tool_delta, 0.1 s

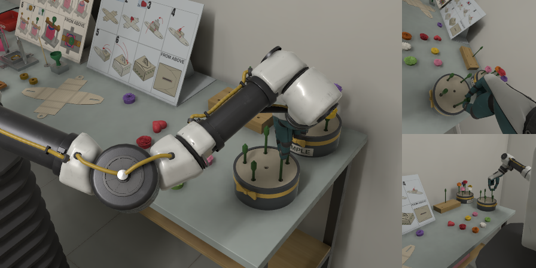R 137 583 689, 0 100 0, -5 0 100, 0, tips 15 37 124, 16 60 125, 7 44 65, -10 42 58, -21 41 52. Base. Camera 725, -3 61 79, 100 5 0

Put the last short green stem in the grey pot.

R500500505500500500501t500506499i501495499m500500500r500500500l500500500
